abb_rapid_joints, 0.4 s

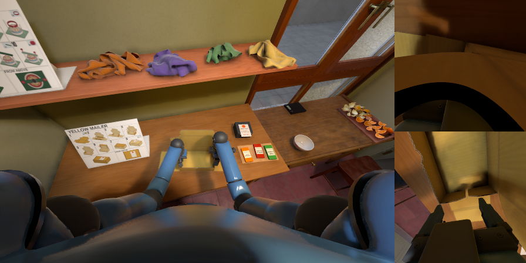R joints -14 5 96 1 -104 -73, 441 -119 104, -5 0 -100, 100 -5 -5, 85. L joints -15 8 76 0 -84 14, 464 116 15, 0 0 -100, 0 -100 0, 6. Torso joints 819. Base. Head 0 56. Camera 98 0 913, 56 0 -83, 0 -100 0
T_ROB_R: MoveAbsJ [-14.3,4.9,95.7,1.0,-103.5,-72.9], vmax, fine, tool0;
T_ROB_R: g_MoveTo 85.3;
T_ROB_L: MoveAbsJ [-14.6,7.7,76.1,0.0,-83.7,14.4], vmax, fine, tool0;
T_ROB_L: g_MoveTo 6.2;
Set_torso [819.1];
Set_base [0.0,0.0,0.0];
Set_head [0.0,56.0];

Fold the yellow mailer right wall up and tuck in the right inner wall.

T_ROB_R: MoveAbsJ [-5.7,4.5,97.6,0.9,-104.4,-54.2], vmax, fine, tool0;
T_ROB_R: g_MoveTo 31.0;
T_ROB_L: MoveAbsJ [-14.6,8.0,74.3,0.0,-82.2,14.4], vmax, fine, tool0;
T_ROB_L: g_MoveTo 0.2;
Set_base [0.1,0.1,0.0];
Set_head [0.1,56.0];
